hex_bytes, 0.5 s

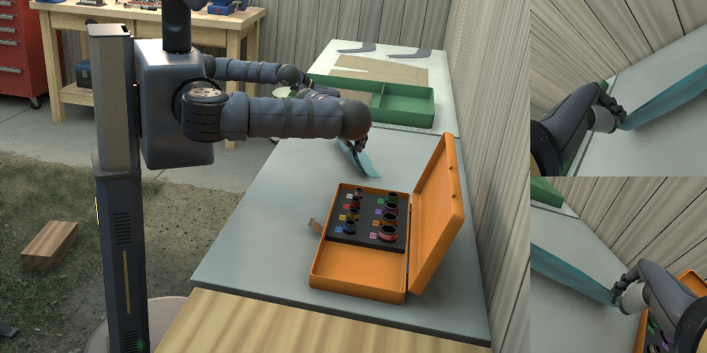R 305 628 1529, 35 93 6, 92 -36 14, 0, tips 16 33 123, 21 48 125, 7 47 126, -13 47 122, -27 49 109. L 268 628 1767, 36 93 6, -92 36 -15, 0, tips 15 -41 124, 21 -49 125, 5 -48 125, -12 -47 122, -28 -49 109. Base. Camera 726, 2 44 90, 100 -5 0

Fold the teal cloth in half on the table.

80042C8CA5507FE814FFF8008008007FD7F67F4800800800800800800800800800803BDF8BFABC7F1813FFF800800800800800800800800800800800800800800800800800800
